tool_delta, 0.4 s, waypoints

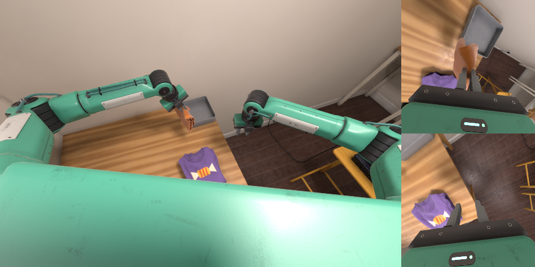R 196 637 371, -1 100 0, 100 1 3, 34. L -87 593 480, 27 94 21, 77 -34 54, 9. Base. Head 6 60. Camera 856, 0 87 50, 100 0 0

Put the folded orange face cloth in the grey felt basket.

R500500500 L500500500500500500496 B500500402
